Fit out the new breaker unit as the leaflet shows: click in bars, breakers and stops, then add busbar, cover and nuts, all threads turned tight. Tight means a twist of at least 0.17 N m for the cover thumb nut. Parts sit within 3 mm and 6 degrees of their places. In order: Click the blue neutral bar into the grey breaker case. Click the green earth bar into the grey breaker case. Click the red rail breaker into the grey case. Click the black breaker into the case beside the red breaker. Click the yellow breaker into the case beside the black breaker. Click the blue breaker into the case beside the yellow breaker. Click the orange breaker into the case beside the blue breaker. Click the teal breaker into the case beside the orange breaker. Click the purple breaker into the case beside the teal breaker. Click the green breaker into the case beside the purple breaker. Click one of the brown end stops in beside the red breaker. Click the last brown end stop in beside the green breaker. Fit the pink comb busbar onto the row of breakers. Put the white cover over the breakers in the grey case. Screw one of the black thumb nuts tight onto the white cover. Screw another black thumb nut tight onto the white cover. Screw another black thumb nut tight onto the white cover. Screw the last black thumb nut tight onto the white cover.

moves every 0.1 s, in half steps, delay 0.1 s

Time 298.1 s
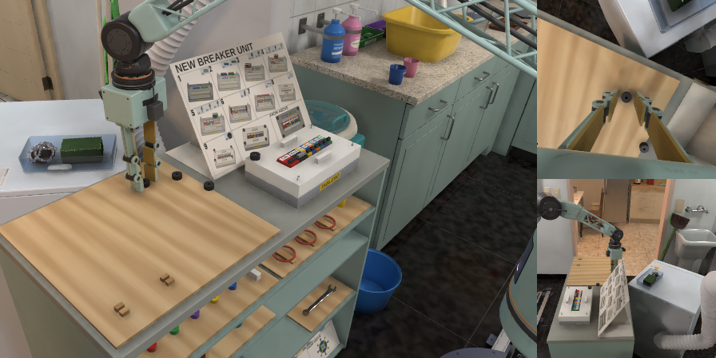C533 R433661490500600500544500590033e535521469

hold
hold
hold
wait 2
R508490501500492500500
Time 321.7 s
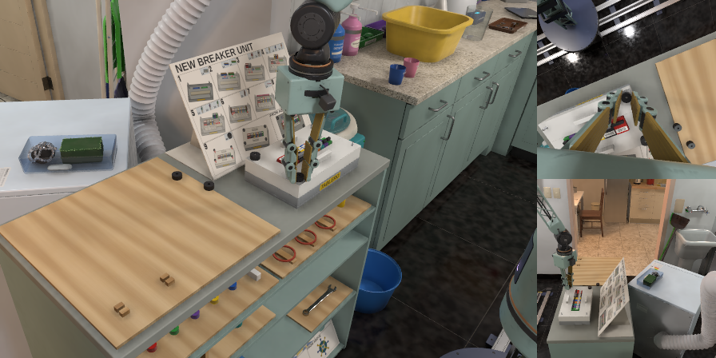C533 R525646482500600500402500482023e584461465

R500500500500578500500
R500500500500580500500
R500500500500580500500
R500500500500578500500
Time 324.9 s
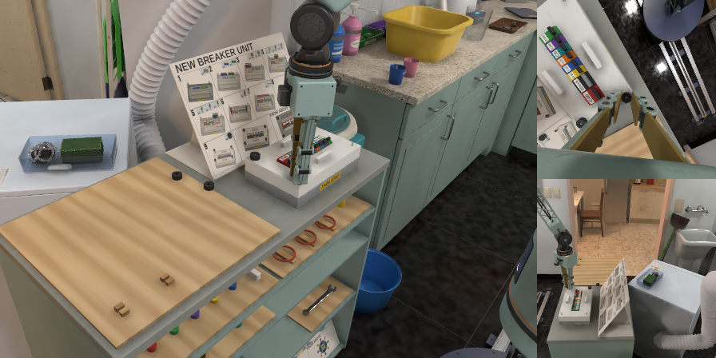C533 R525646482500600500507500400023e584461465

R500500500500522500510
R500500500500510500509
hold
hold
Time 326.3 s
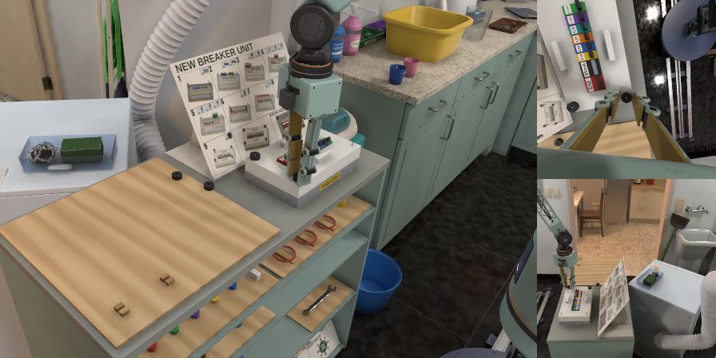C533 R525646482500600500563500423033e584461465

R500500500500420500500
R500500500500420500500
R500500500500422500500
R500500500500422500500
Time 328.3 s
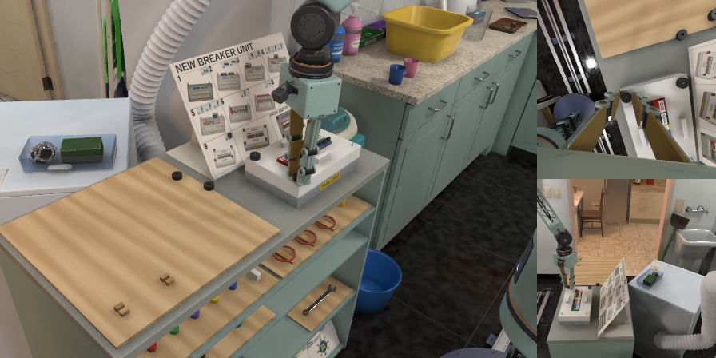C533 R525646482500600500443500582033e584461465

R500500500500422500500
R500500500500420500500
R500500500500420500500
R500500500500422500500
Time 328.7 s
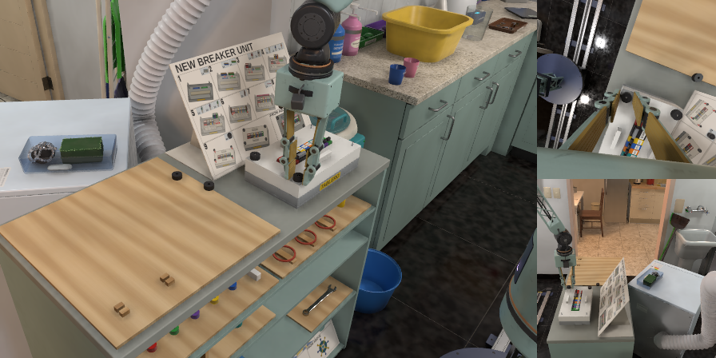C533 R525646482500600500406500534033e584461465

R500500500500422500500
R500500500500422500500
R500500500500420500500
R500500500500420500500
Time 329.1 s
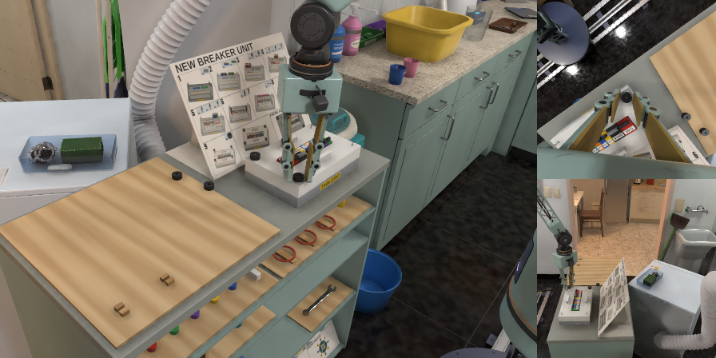C533 R525646482500600500404500473033e584461465

R500500500500422500500
R500500500500426500500
R500500500500432500500
R500500500500444500500
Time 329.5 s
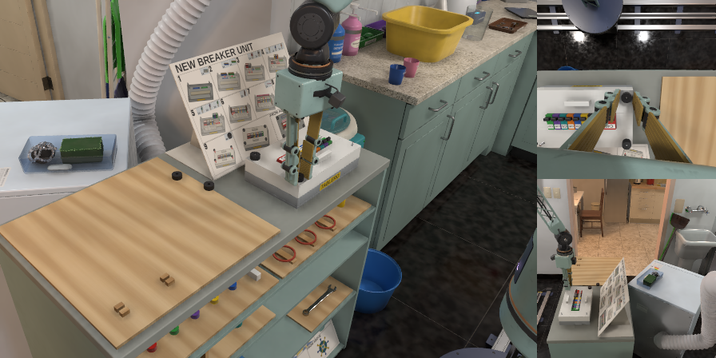C533 R525646482500600500433500425033e584461465

R500500500500460500500
R500500500500476500480
hold
hold
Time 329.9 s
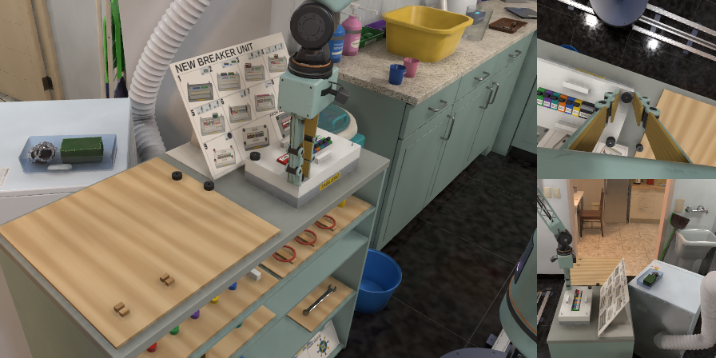C533 R525646482500600500451500413031e584461465

hold
hold
hold
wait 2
R500500500500534500500
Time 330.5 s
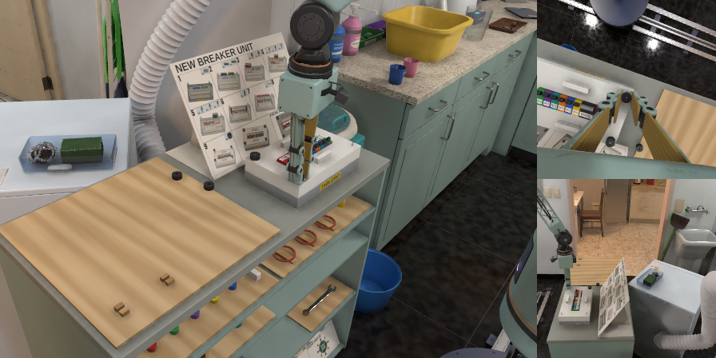C533 R525646482500600500450500413023e584461465

R500500500500568500500
R500500500500578500500
R500500500500578500500
R500500500500580500500
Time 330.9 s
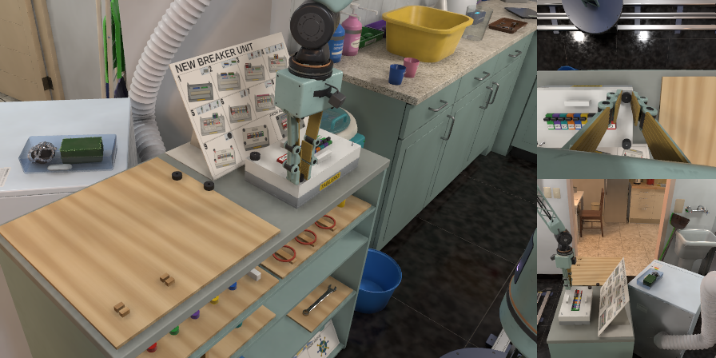C533 R525646482500600500415500447023e584461465

R500500500500580500500
R500500500500580500500
R500500500500578500500
R500500500500578500500
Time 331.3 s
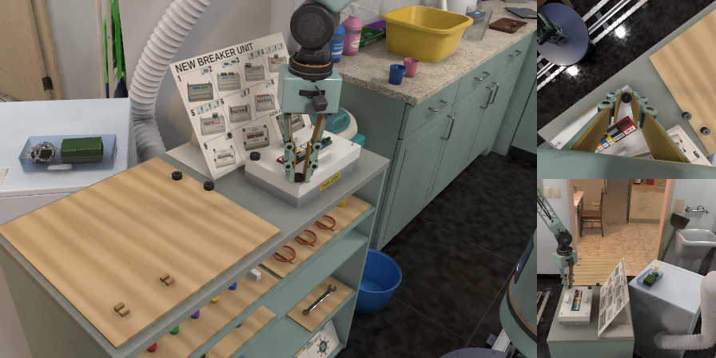C533 R525646482500600500400500506023e584461465

R500500500500578500500
R500500500500580500500
R500500500500580500500
R500500500500578500500
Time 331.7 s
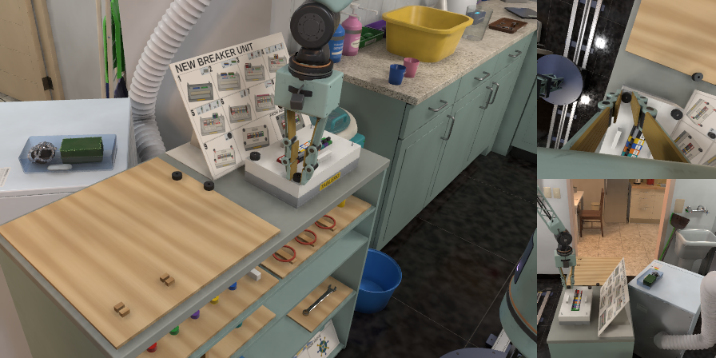C533 R525646482500600500421500562023e584461465

R500500500500578500500
R500500500500580500500
R500500500500580500500
R502500501500578500500
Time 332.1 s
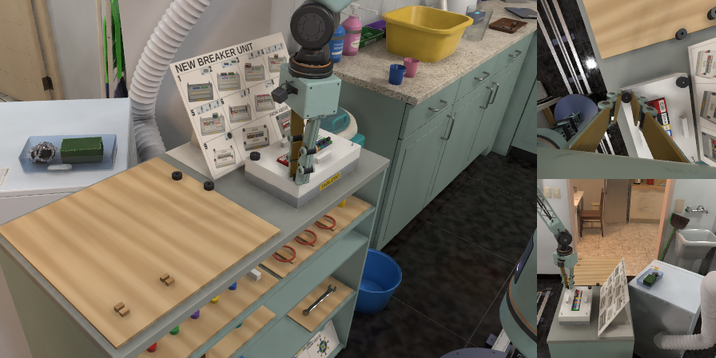C533 R525646482500600500471500596023e584461465

R502500501500578500500
R500500500500580500500
R500500500500580500500
R500500500500578500500
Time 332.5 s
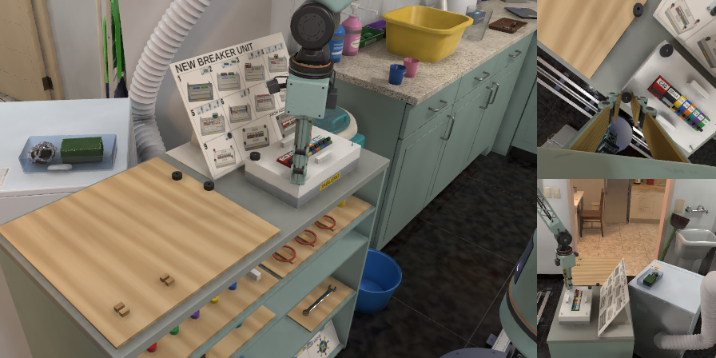C533 R525646482500600500532500595023e584461465

R500500500500578500500
R500500500500580500500
R500500500500580500500
R500500500500578500500
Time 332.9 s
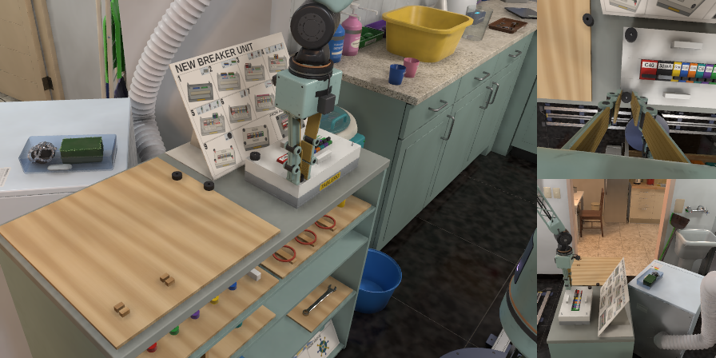C533 R525647482500600500581500559023e584461465

R500500500500578500500
R500500500500578500500
R500500500500580500500
R500500500500580500500
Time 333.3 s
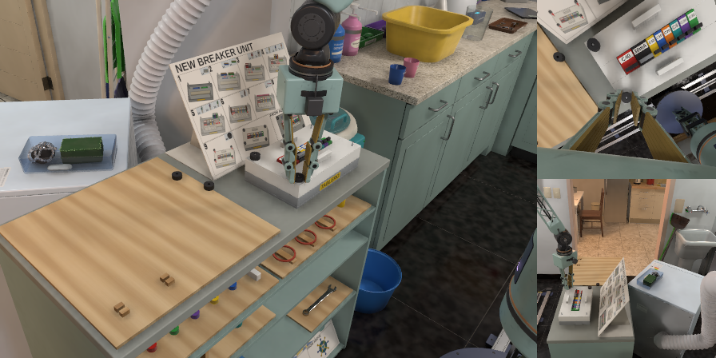C533 R525647482500600500600500503023e584461465

R500500500500578500500
R500500500500578500500
R500500500498580499500
R500498500498580499500
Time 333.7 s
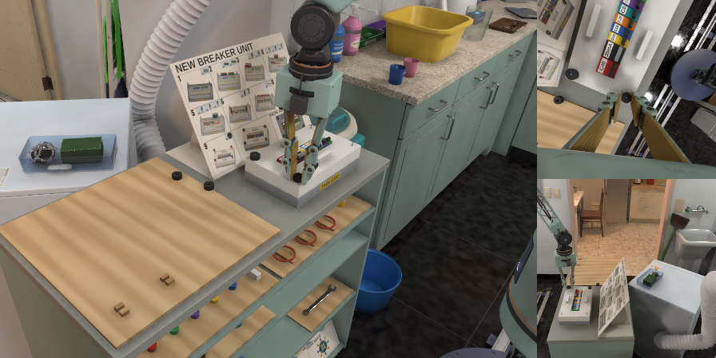C533 R525647482500600500583500445023e584461465

R500498500500578500500
R500498500500578500500
R500498500500576500500
R500498500500568500500
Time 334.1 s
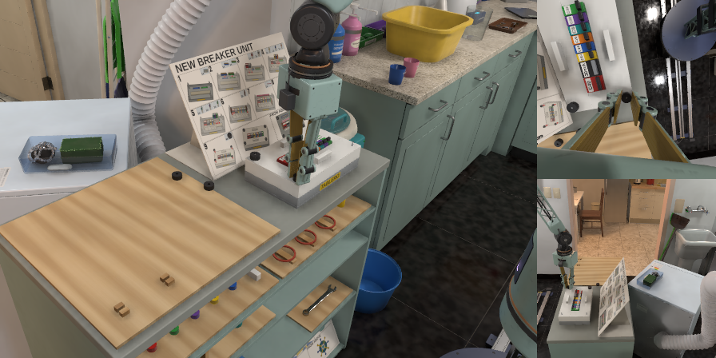C533 R525647482500600500537500407023e584461465

R500498500500556500500
R500498500500540500500
R500498500500524500510
R500498500500510500500
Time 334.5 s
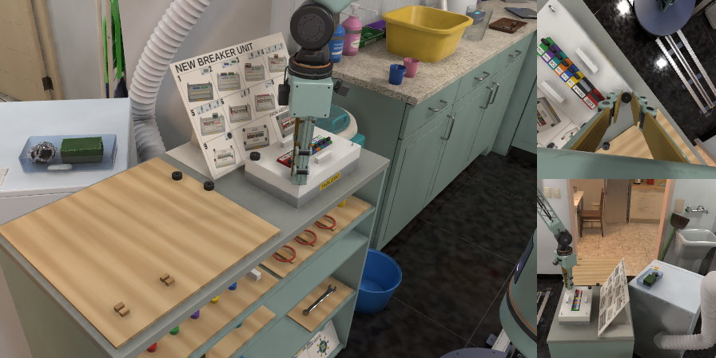C533 R525647482500600500499500400023e584461465

hold
hold
hold
hold
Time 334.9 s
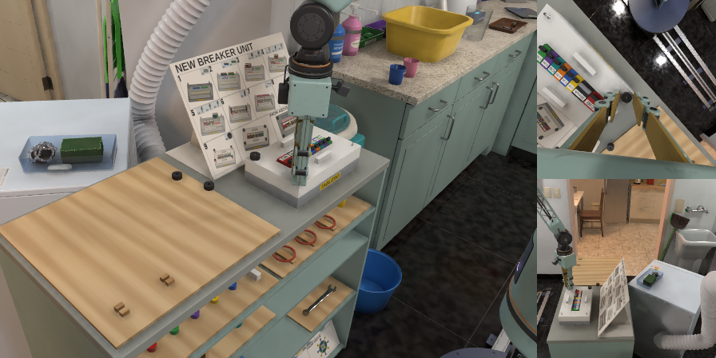C533 R525646482500600500497500400034e584461465

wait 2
R500500500500466500500
R500500500500432500500
R500500500500420500500
R500500500500420500500
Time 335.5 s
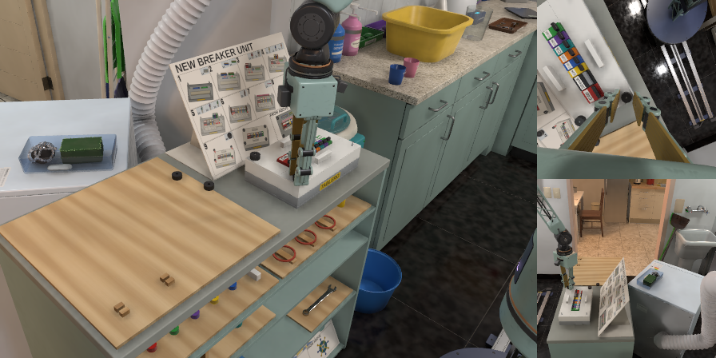C533 R525646482500600500537500407034e584461465

R500500500500420500500
R500500500500422500500
R500500500500422500500
R500500500500420500500
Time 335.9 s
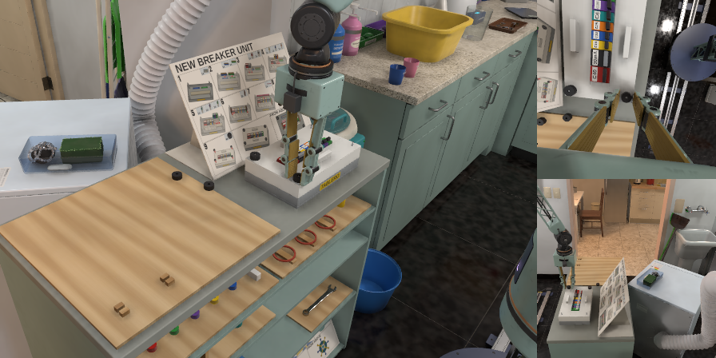C533 R525646482500600500584500445034e584461465

R500500500500420500500
R502500501500422500500
R502500501500422500500
R500500500500420500500
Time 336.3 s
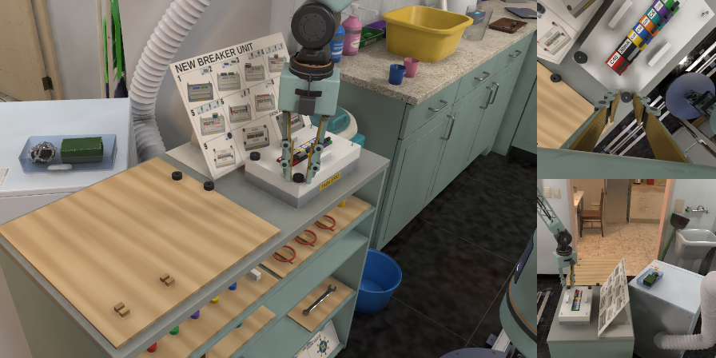C533 R525646482499600500600501504034e584461465

R500502500500420500500
R500500500501422498500
R500500500501422498500
R498500499500420500500
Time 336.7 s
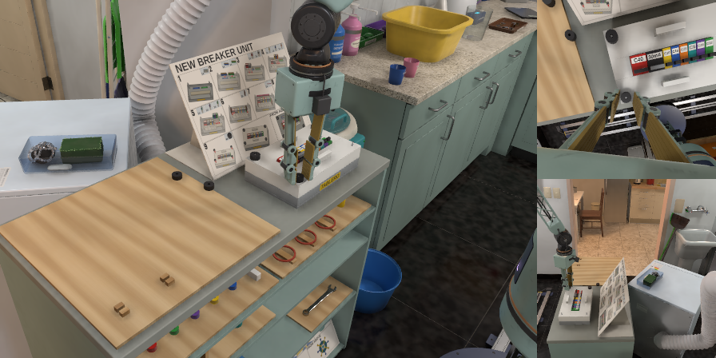C533 R525646482500600500579500561034e584461465

R500500500500420500500
R500500500500420500500
R500500500500424500500
R500500500500430500500
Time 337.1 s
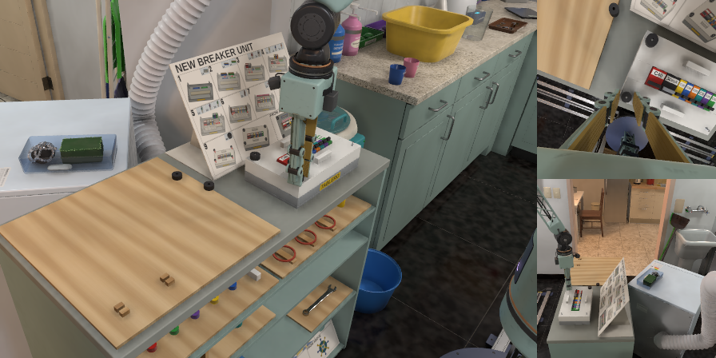C533 R525646482500600500530500595034e584461465

R500500500500440500500
R500500500500458500500
R500500500500474500479
R500500500500488500500
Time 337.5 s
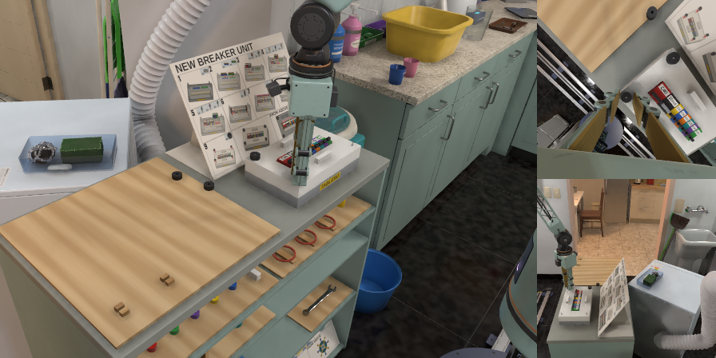C533 R525646482500600500496500600034e584461465

hold
hold
hold
hold
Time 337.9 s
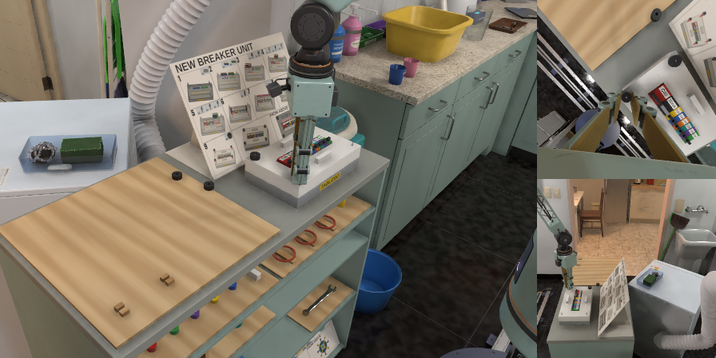C533 R525646482500600500494500600023e584461465

R500500500500508500500
R500500500500536500500
R500500500500566500500
R500500500500578500500
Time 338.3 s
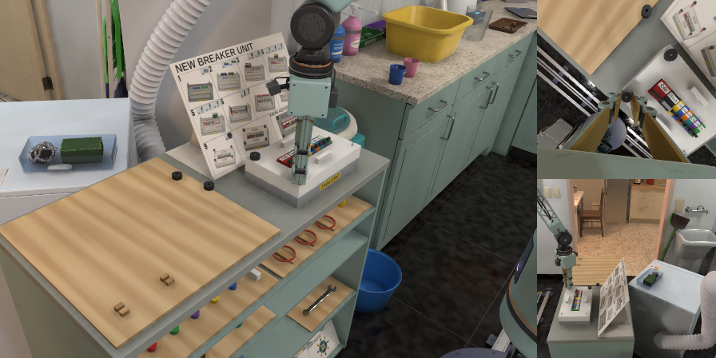C533 R525646482500600500521500598023e584461465

R500500500500578500500
R500500500500576500500
R500500500500576500500
R500500500500578500500
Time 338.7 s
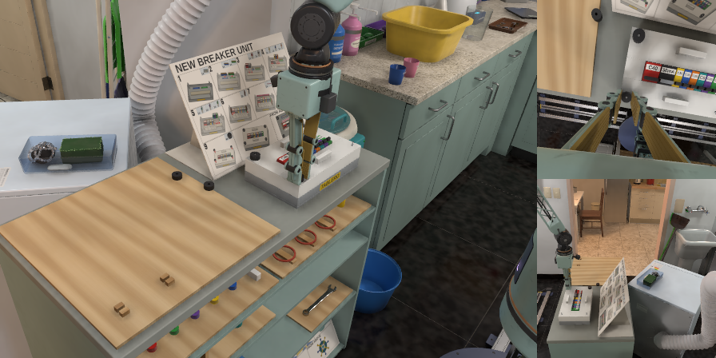C533 R525646482500600500573500569023e584461465

R500500500500578500500
R500500500500578500500
R500500500500578500500
R500500500500578500500
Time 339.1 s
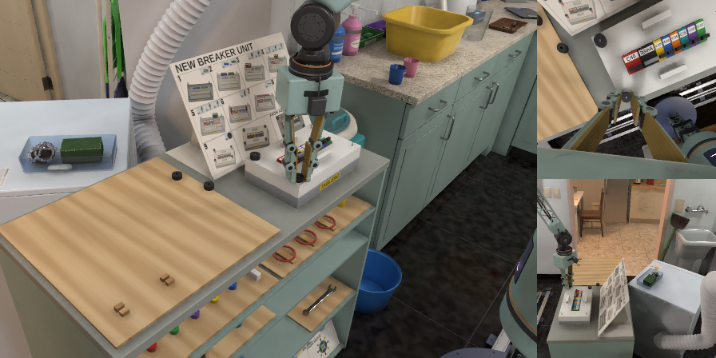C533 R525646482500600500599500515023e584461465

R499500502500578500500
R499500502500576500500
R500500500500574500500
R500500500500570500500
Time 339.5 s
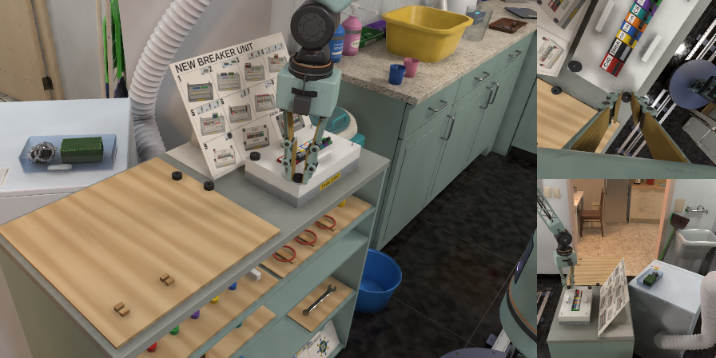C533 R525646482500600500591500458023e584461465

R502500501500564500500
R502500501500560500500
R502500501500556500500
R500500500500550500500
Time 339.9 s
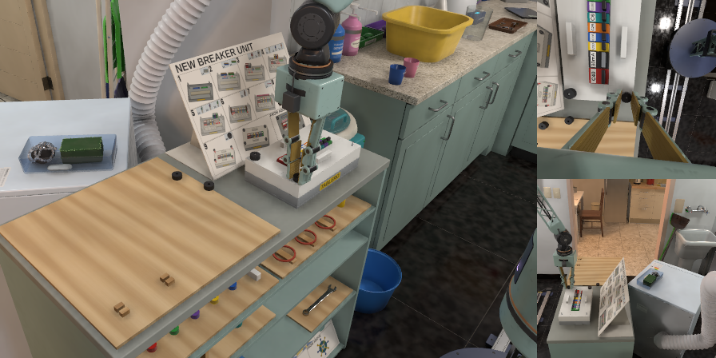C533 R525646482500600500563500423024e584461465

R500500500500546500500
R500500500500540500500
R500500500500532500500
R500500500500524500500
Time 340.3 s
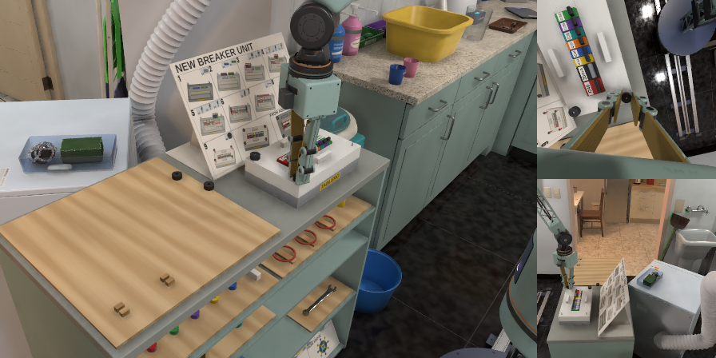C533 R525647482500600500538500407023e584461465

R500500500500516500500
hold
hold
R500500500500502500510
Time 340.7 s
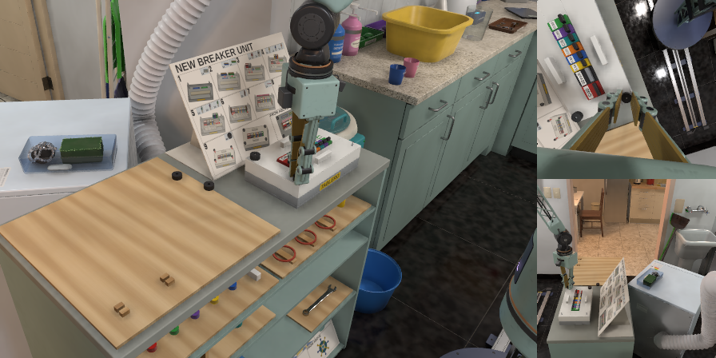C533 R525647482500600500532500405023e584461465

hold
hold
hold
hold
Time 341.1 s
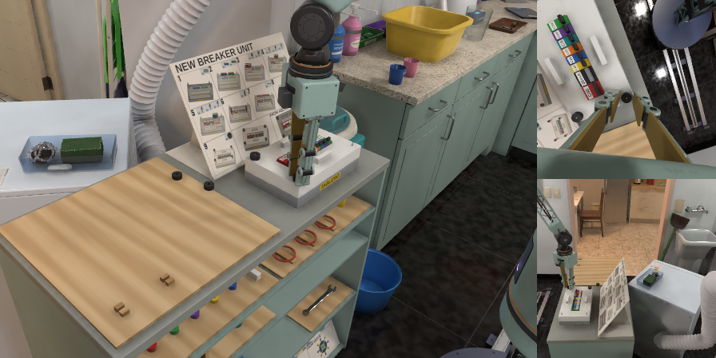C533 R525647482500600500532500405033e584461465

hold
R500492500
R500482500
R496468501500498500500
R489460502500490500508
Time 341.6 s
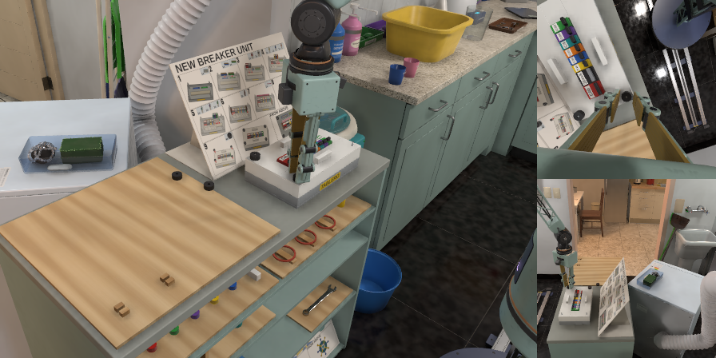C533 R525643482500600500532500405033e586459464

R473462505500476500500
R455472507500462500500
R435488511498446499500
R423498513500434500500
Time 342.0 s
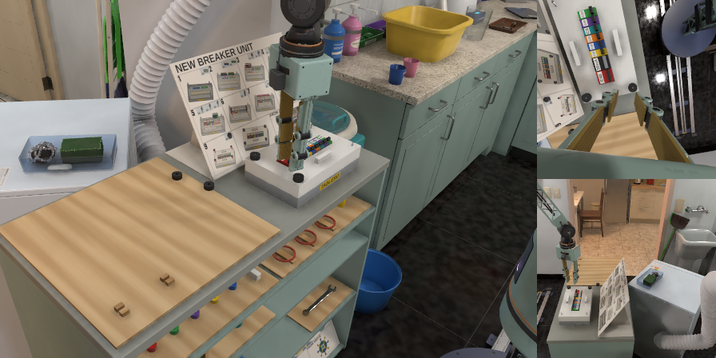C533 R515636483500600500557500418041e586459464

R416504515500430500500
R414506514500428500500
R414518516501428503500
R414532514501428504500
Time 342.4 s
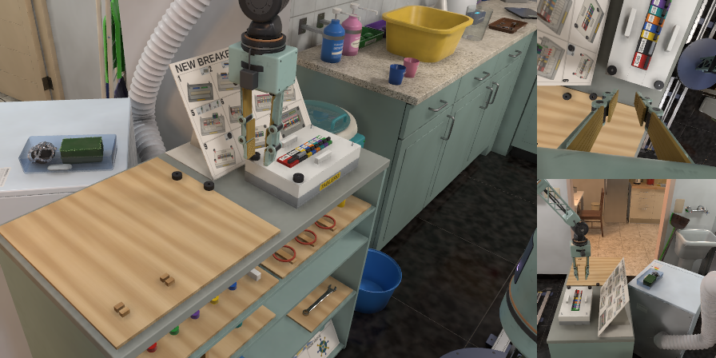C533 R497638486502600500592498460041e575468466

R414550514501428504500
R416564515501430504500
R426568512501436504500
R435560511501446504500
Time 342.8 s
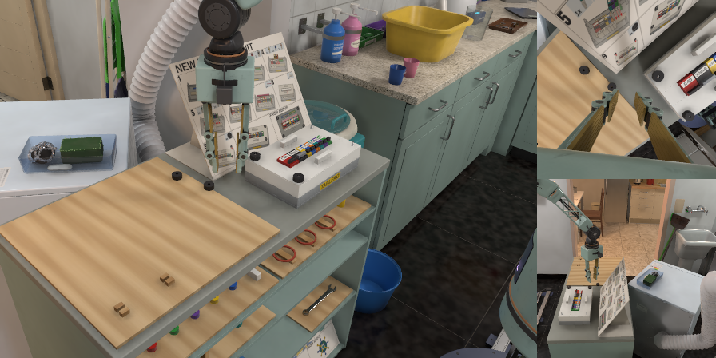C533 R479650489502600499599498512041e560484469

R453542507502462507500
R473526505502478507500
R489510500501490504500
hold
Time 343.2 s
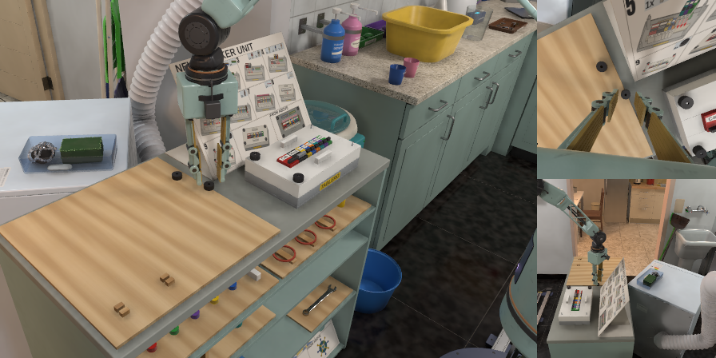C533 R472656491501600500595499532041e554491470

hold
hold
R499508502
R500514500
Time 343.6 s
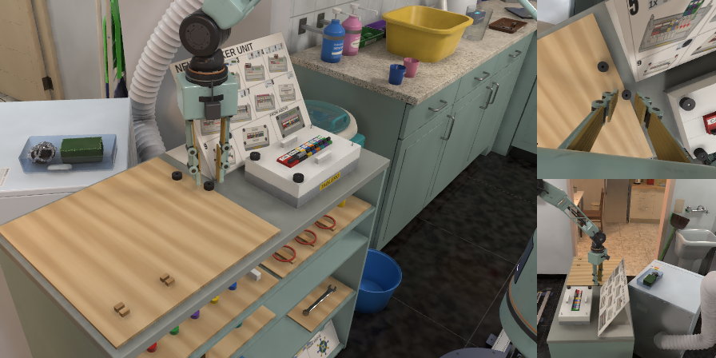C533 R472657490500600500595500532041e554491470

R500518500
R500518500
R500514500
R500508500
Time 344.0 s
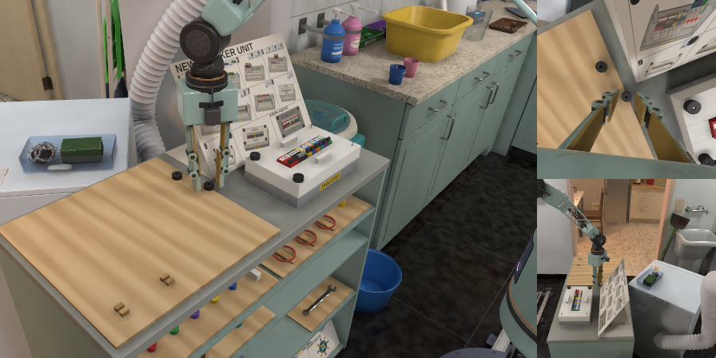C533 R472660491501600500595500532041e553492470

R500502500501500503500
R500502500501500503472
R500500500500500500500
hold
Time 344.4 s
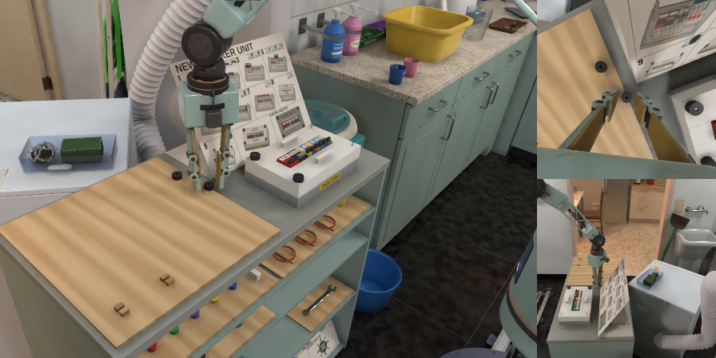C533 R472661490500600500595500532039e553493470

hold
hold
hold
hold
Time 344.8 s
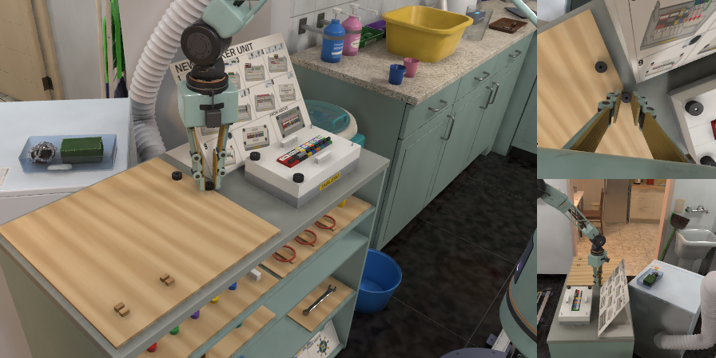C533 R472661491500600500595500532024e553493470

hold
R505490504500492500500
R511478510500484500500
R523460519500468500500
R533444527500454500500
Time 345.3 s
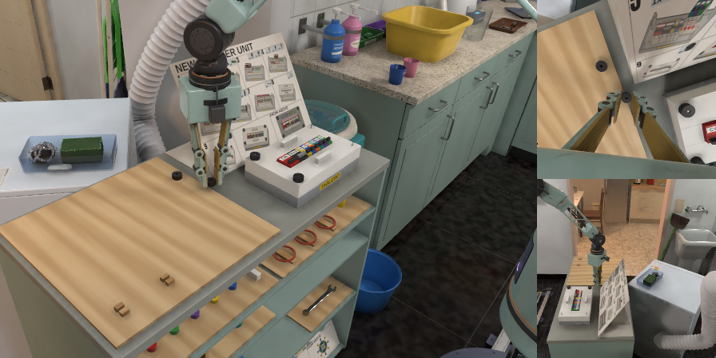C533 R474656493499600500589501545023e556489471

R541428535501442498500
R543420541499434497500
R545428539499432496500
R547442540501432496500
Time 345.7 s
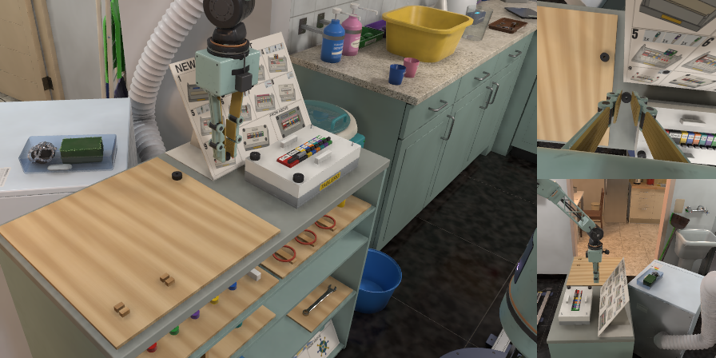C533 R484640501498600500558501581023e568476474

R547464540501430496500
R547480542501430496500
R545494541501432496500
R545498541501432498500
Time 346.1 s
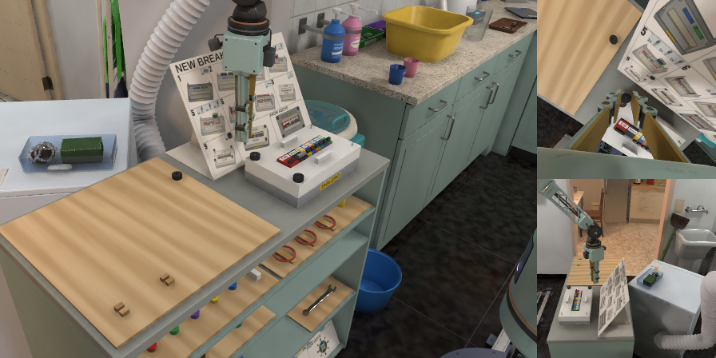C533 R494635510499600500508500600023e576471478

R547500542501432498500
R547502540501432498500
R545500539503430499500
R547498542503430499500
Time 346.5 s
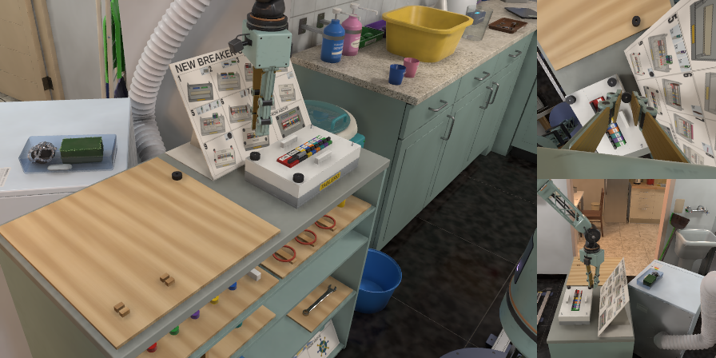C533 R504635519499600500456500590023e581468483

R547498542501432498500
R547500540501432498500
R545502539501432498500
R545500539503432499500
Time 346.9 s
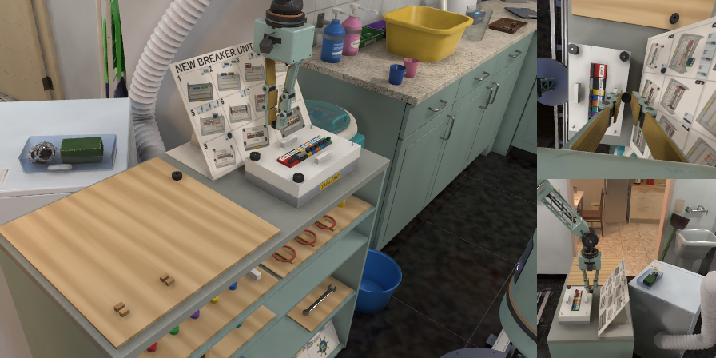C533 R514635528499600499417500555023e587466489

R545500539503430499500
R547498540503430499500
R545500539501432498500
R545502539501432498500
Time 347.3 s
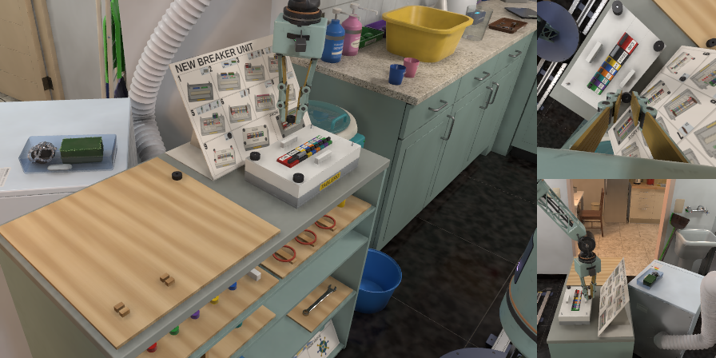C533 R524635537499600499400499505023e593464494

R545504541501432498500
R545508539503432499500
R542518536503438499500
R536524530503448499500
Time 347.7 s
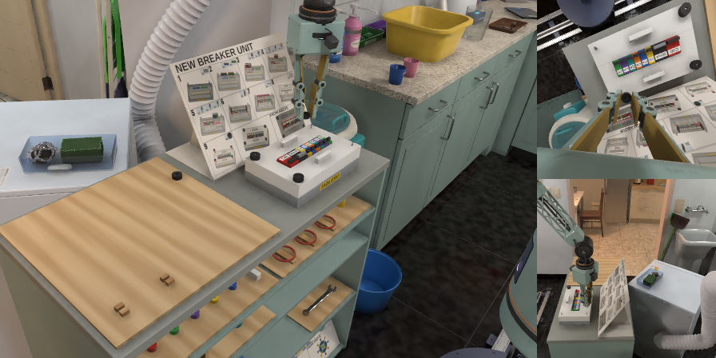C533 R534637545499600499411499455023e597464499

R524524523501464498500
R514518514501478498500
R507510505503490499500
hold
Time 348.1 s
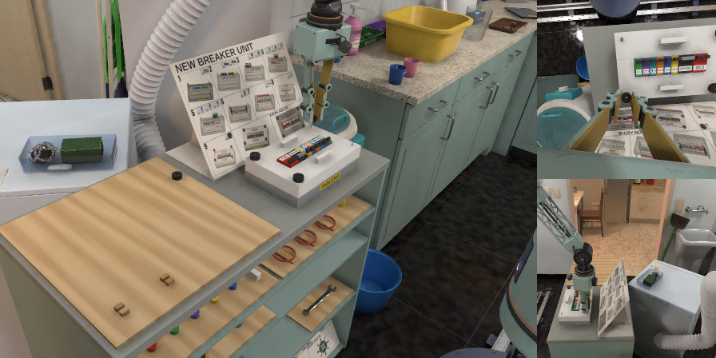C533 R538641549500600499421499439023e597465503

hold
R500500500
hold
R500504500
R500508500500498500500
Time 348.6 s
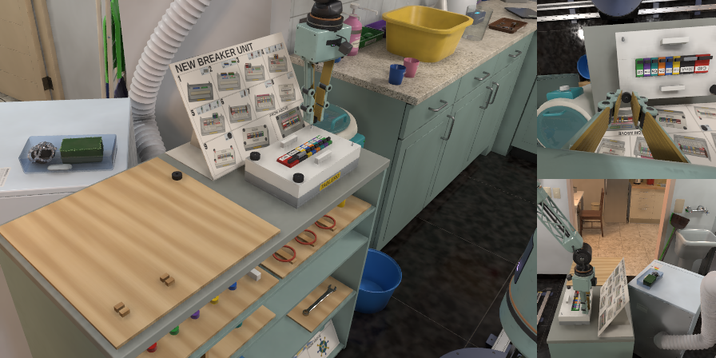C533 R538641549500600500421500439023e597465502

R500514500
R498516499
R498516499
R500512500
